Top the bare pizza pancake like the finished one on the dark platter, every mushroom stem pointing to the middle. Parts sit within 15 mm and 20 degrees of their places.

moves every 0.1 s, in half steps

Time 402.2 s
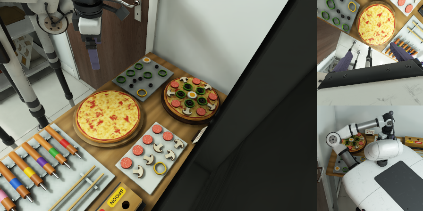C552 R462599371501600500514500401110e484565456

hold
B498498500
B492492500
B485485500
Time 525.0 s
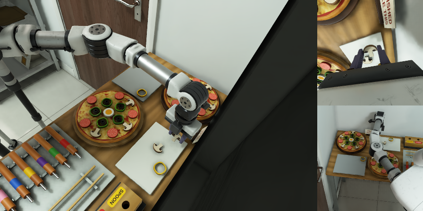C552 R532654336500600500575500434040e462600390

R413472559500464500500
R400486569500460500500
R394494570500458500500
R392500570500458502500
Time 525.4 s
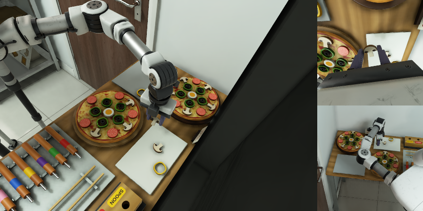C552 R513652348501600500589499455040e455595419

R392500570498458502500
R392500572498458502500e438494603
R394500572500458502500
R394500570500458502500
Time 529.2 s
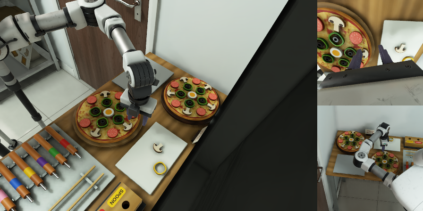C552 R499653346499600500591501459048e453594424

R584512417500548498500
R576520428500546498500
R560528446500538498500
R542532463500528498500
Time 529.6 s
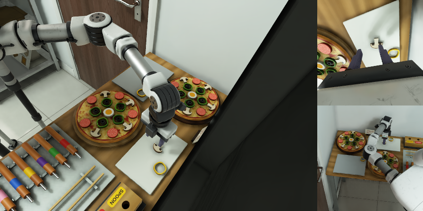C552 R514656330499600500573501432048e460598402

R522522481500514498500
R507508495
hold
hold
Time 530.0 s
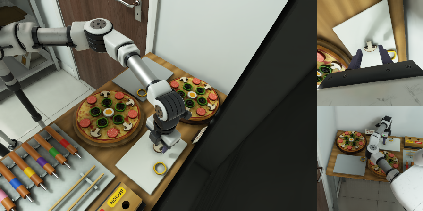C552 R517659327500600500569500427048e461600398

R500516502
R502528502
R502528502
R500518500500502500491
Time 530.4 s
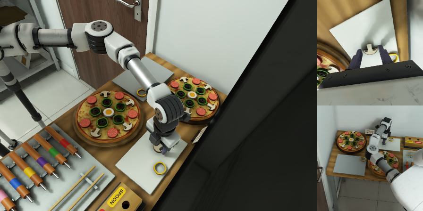C552 R518663328500600500569500427048e461602399

R498512500
R500506500
hold
hold
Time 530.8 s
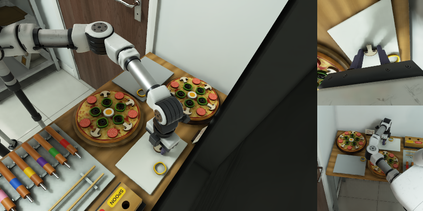C552 R518665328500600500568500427040e461603399

hold
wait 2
R500488500
R498472500
R485454506500506500500
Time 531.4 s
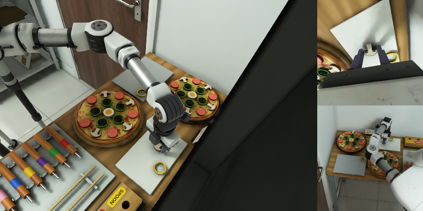C552 R517661328500600500568500426040e461601399

R468444514500514500500
R439452528498520500500
R412468539500526500500
R401484543500528500500
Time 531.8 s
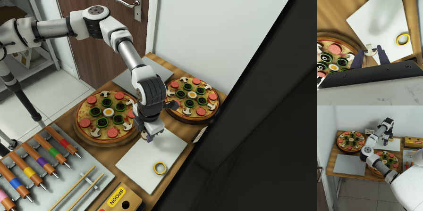C552 R505653333501600500557500418040e458595411

R397494543500528502500e470500582
R395500545500528502500
R395500545500530502500
R395500544500530502500
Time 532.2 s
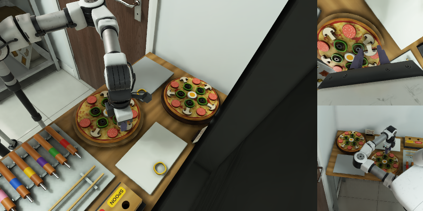C552 R480652344501600500535500406040e451595428

R395500544500528502500
R395500545500528502500
R397500545500528502500
R400504541500528502500
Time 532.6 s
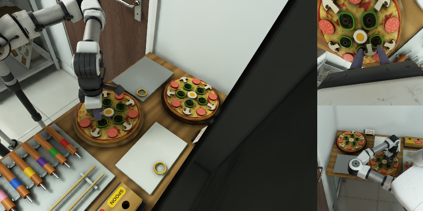C552 R457652354501600500515500401040e442594442

R410506538500528502500
R427508529500524502500
R446510521500516502500
R471508512500508502500
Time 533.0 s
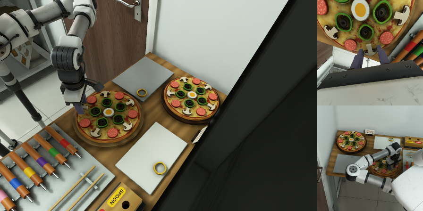C552 R444654359500600500501500400040e435596450

hold
hold
hold
R502516502
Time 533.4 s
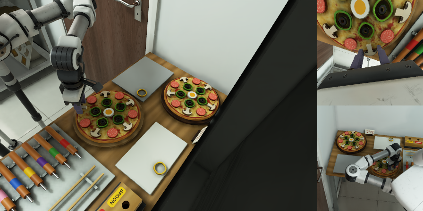C552 R443654360500600500500500400040e435596450

R502530502
R502530502
R500520500500500500508
R500510500
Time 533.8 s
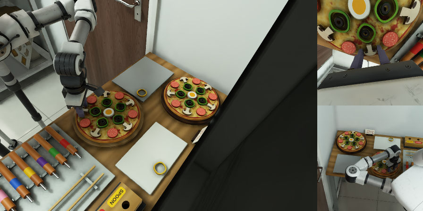C552 R443660360500600501500501400040e435599450

R500504500
hold
hold
hold
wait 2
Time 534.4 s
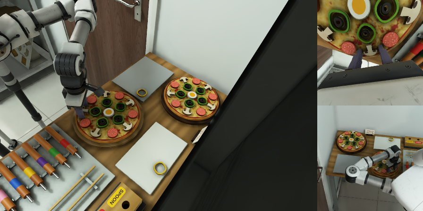C552 R443660360500600500500500400048e435599450

R500486500
R500466500
R500440502
R503420506498500500540
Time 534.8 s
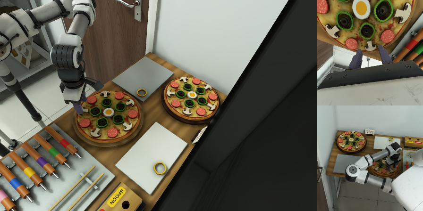C552 R443653360500600500500500400048e434595451

R506400517498500500540
R510390535500500500540
R514406567500500500540e439470542
R518434594500500500540e409474560
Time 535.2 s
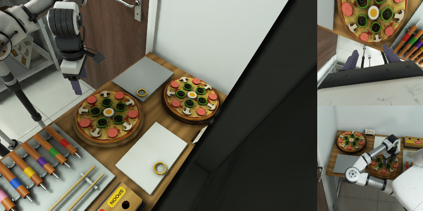C552 R446630371500600500500500400079e426587456

R515468617500500500538e379472566
R506490624e373490562
R497498621e373496550
R494500612e383496535
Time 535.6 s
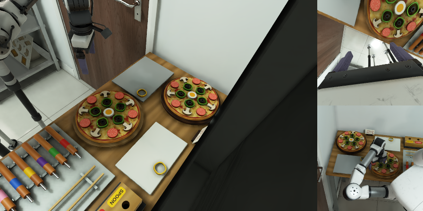C552 R447628397500600500500500400110e399585469

R495502589e412504523
R500500564
R503500536
hold
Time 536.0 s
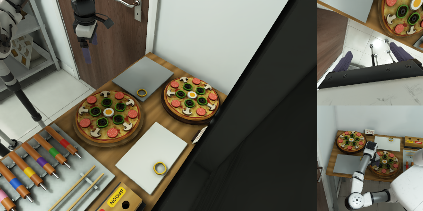C552 R447628409500600500500500400110e385587473

hold
hold
hold
hold
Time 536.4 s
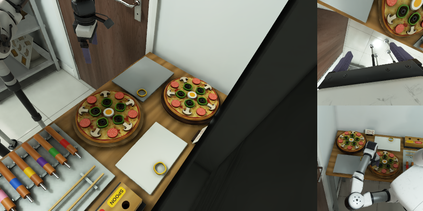C552 R447628409500600500500500400110e386587473

hold
hold
hold
hold
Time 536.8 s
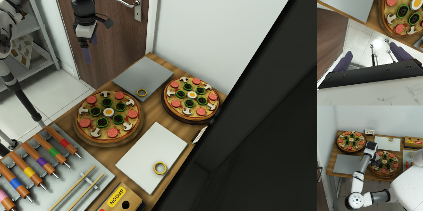C552 R447628408500600500500500400110e386587473

done
